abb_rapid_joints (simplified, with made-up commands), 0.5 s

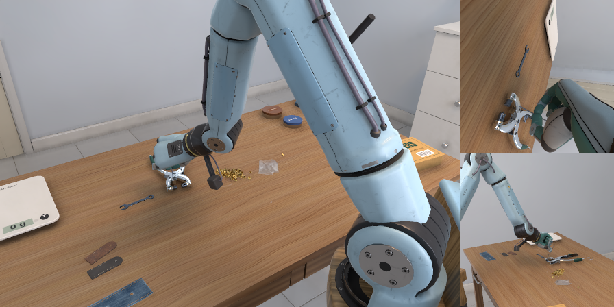R joints 22 29 -19 131 -32 -41 -39, 723 -393 57, 28 -67 -69, 91 41 -2, 0, tips 18 40 106, 19 52 108, 6 45 64, -10 42 58, -22 41 52. Torso joints 487. Camera 395 399 581, 18 -85 -50, -98 -21 0
MoveAbsJ [22.1,29.4,-19.0,131.4,-32.4,-40.8,-38.5], v10, fine, tool0;
g_MoveTo 0.0;
Set_thumb [17.7,39.9,106.0];
Set_index [19.1,51.5,107.6];
Set_middle [6.5,44.5,64.3];
Set_ring [-10.4,42.4,57.5];
Set_little [-21.7,41.1,52.0];
Set_torso [487.2];

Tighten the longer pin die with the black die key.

MoveAbsJ [15.3,27.7,-21.6,130.9,-11.7,-28.3,-32.7], v60, fine, tool0;
Set_thumb [18.6,42.8,105.0];
Set_index [19.8,47.5,104.9];
Set_middle [6.5,44.6,64.3];
Set_ring [-10.2,42.2,57.5];
Set_little [-21.1,40.3,52.6];
